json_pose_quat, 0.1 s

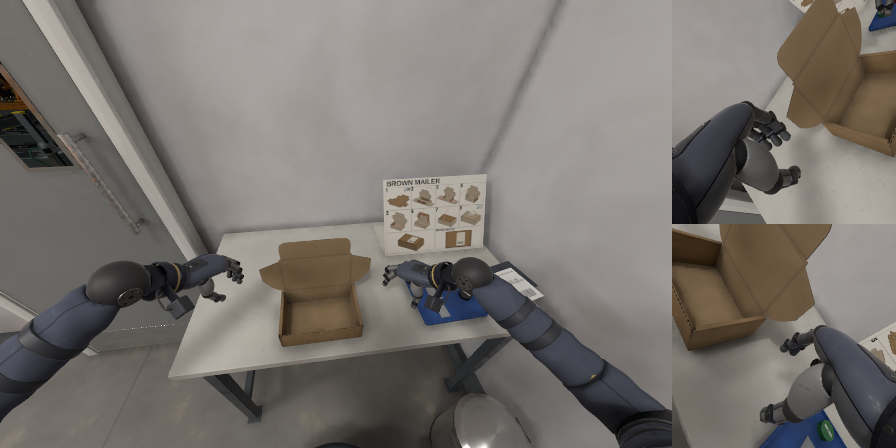R 475 -244 899, 8 6 -99, 82 56 10, 81, tips 15 0 125, 24 94 127, 6 98 125, -10 40 66, -21 39 59. L 492 203 985, 14 -10 -99, -80 57 -17, 36, tips 15 -21 124, 21 -72 125, 4 -72 125, -12 -73 121, -27 -75 109. Base. Camera 135 -11 1456, 76 -11 -64, -14 -99 0
{"right": {"position": [0.475, -0.244, 0.899], "rotation": [0.020, 0.469, 0.882, 0.047], "gripper": 0.081, "thumb": [0.015, 0.000, 0.125], "index": [0.024, 0.094, 0.127], "middle": [0.006, 0.098, 0.125], "ring": [-0.010, 0.040, 0.066], "little": [-0.021, 0.039, 0.059]}, "left": {"position": [0.492, 0.203, 0.985], "rotation": [0.038, -0.455, 0.886, -0.076], "gripper": 0.036, "thumb": [0.015, -0.021, 0.124], "index": [0.021, -0.072, 0.125], "middle": [0.004, -0.072, 0.125], "ring": [-0.012, -0.073, 0.121], "little": [-0.027, -0.075, 0.109]}, "base": [0.000, 0.000, 0.000]}

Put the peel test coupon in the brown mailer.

{"right": {"position": [0.480, -0.296, 0.889], "rotation": [0.025, 0.551, 0.833, 0.043], "gripper": 0.067, "thumb": [0.015, 0.010, 0.125], "index": [0.024, 0.089, 0.126], "middle": [0.006, 0.087, 0.125], "ring": [-0.010, 0.041, 0.067]}}
